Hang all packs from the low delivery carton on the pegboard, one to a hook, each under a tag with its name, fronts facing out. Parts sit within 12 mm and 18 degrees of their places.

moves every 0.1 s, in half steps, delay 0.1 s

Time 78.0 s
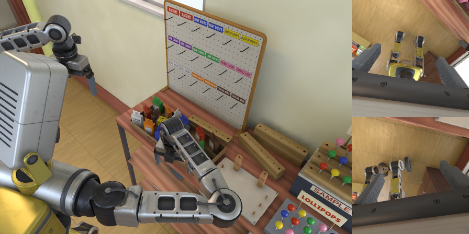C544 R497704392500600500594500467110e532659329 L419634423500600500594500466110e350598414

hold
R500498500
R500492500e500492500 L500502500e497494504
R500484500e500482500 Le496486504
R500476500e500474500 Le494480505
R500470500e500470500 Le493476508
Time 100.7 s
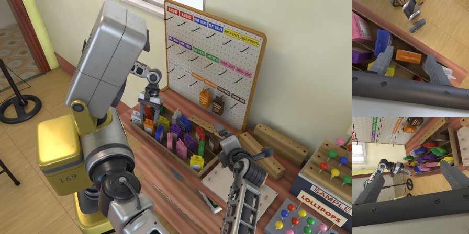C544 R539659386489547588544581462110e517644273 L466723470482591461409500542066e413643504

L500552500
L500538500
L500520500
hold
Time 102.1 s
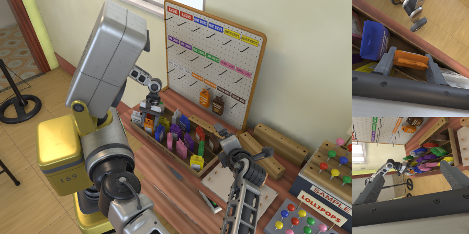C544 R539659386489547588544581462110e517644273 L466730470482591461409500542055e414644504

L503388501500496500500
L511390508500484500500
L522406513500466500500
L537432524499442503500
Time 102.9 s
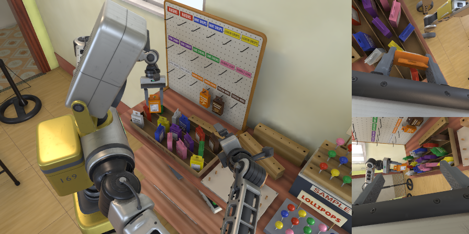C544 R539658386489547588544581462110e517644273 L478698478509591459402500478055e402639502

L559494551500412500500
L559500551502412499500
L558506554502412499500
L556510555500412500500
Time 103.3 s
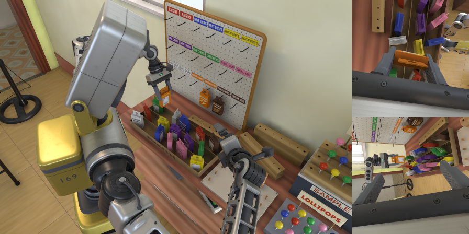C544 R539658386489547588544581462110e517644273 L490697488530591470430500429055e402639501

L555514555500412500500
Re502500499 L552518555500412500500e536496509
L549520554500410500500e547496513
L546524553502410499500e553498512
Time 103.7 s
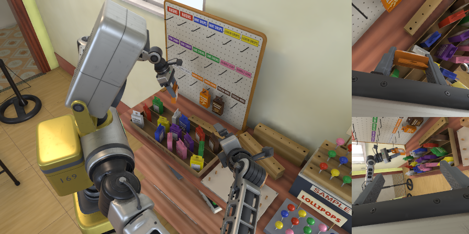C544 R539658386489547588544581462110e517644273 L503701501542591498495500400055e410639504

L543532550500412500500e565502510
L541536551500414500500e572504506
L538540550502420499500e578506504
L532542542502442499500
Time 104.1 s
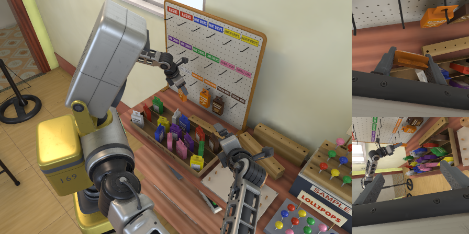C544 R539658386489547588544581462110e517644273 L511707511537591521549500413055e421639505

L525536532500468500500
L513522518499486498500
L505508506
L500500500500500500500
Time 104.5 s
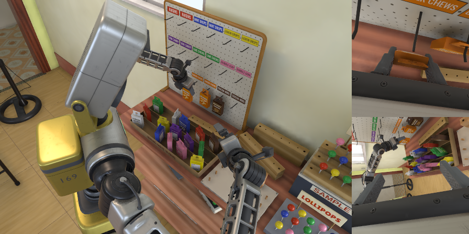C544 R539659386489547588544581462110e517644273 L517714518530590531572500431055e432642505

hold
L501500502
L509504509
L518508518
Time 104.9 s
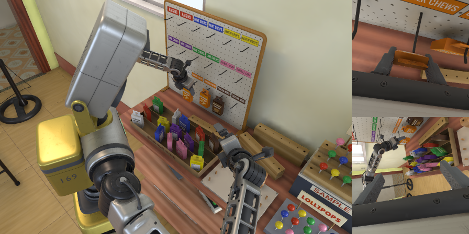C544 R539658386489547588544581462110e517644273 L517714518530590531572500430055e432642505

L522510522502500499500
L523512524
L522510522
L520508521
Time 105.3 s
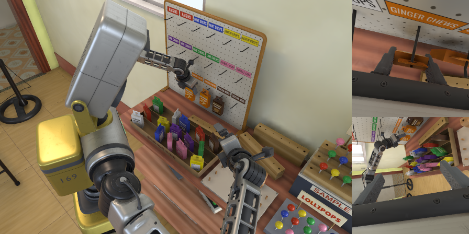C544 R539659386489547588544581462110e517644273 L522716523530590531572501430055e438643504

L512506514
hold
hold
hold
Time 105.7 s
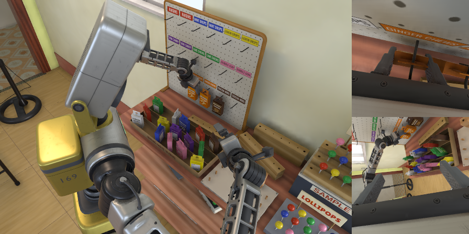C544 R539658386489547588544581462110e517644273 L524717525530590531572500430055e440644503

hold
L500500500499500498511
hold
L499500498500500500500
hold
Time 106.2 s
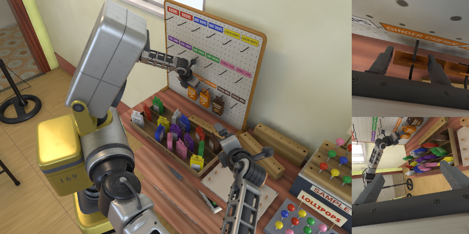C544 R539658386489547588544581462110e517644273 L524717525531590531572500430066e439644503

hold
hold
L485500483500500500503
L466500463498504501500
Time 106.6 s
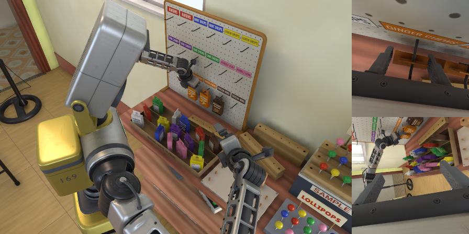C544 R539659386489547588544581462110e517644273 L524717525530590531572500430066e439644503

L454496447492520511500
L454492438482538522500
L458488434476556537500
L459484431474568546500e520482499
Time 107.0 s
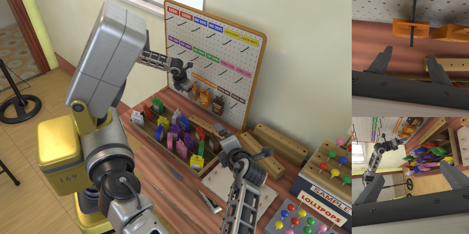C544 R539658386489547588544581462110e517644273 L513716512522596515552501415069e432642505

L463478431477572552500e547482495
L464476433483574555500e563484491
L466474436493574557500
L468478440499572556500
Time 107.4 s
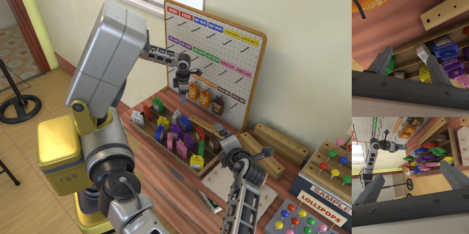C544 R539659386489547588544581462110e517644273 L506712499491600500507501400069e440639504

L472488445507570555500
L476502452512564550500
L484520468512548537500
L492532484508530521500e541512479
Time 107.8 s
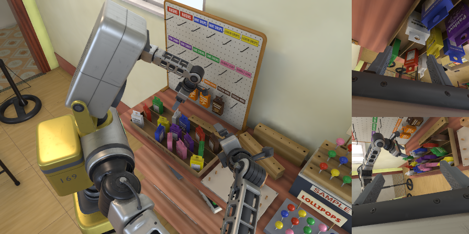C544 R539659386489547588544581462110e517644273 L500711488459589519459500409069e456638498

L497524495504512509500e525504487
L499510498e511498495
L500500500500500500500
hold
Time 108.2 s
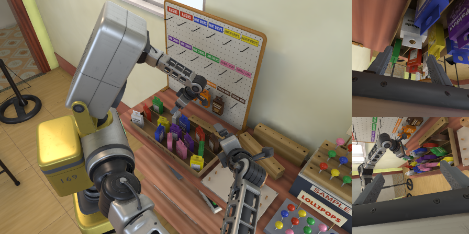C544 R539659386489547588544581462110e517645273 L500715487455586526451500413069e462639495

L500504500
L500524500
L500544500
L498558501
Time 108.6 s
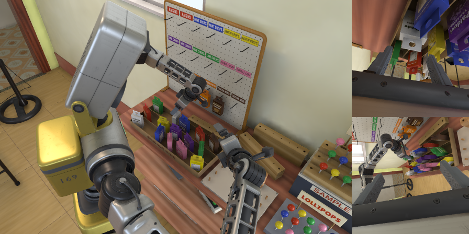C544 R539658386489547588544581462110e517645273 L499719487455586526451500413069e462642495

L498560501
L500552500
L502538499
L500520500
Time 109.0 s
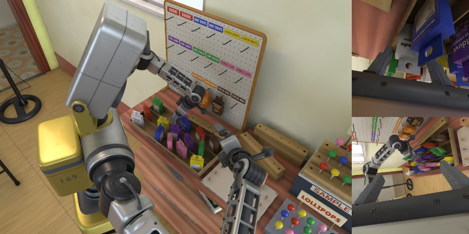C544 R539659386489547588544581462110e517645273 L499730487455586525451500413069e465648493

L500508500
hold
L500500500500500500484
hold
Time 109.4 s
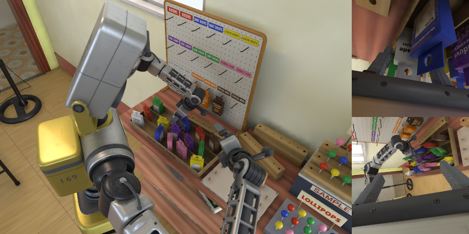C544 R539658386489547588544581462110e517645273 L499731487455586525451500413066e465648493

hold
hold
L500498500500500500497
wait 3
L500478500
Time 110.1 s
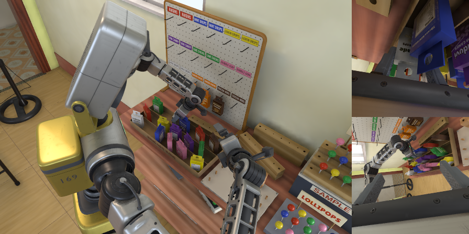C544 R539659386489547588544581462110e517645273 L499731487455586525451500413054e465648493

L500450500
L501420502
L496406506500506500500e477450516
Re499492498 L488418526500522500500e467450519
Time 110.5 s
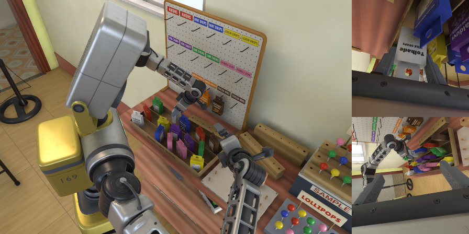C544 R539658386489547588544581462110e517644273 L499716488456586526449500414054e461641496

L478442551501542502500
L470468575502564504500
L470484589501578502500
L470498593501586502500
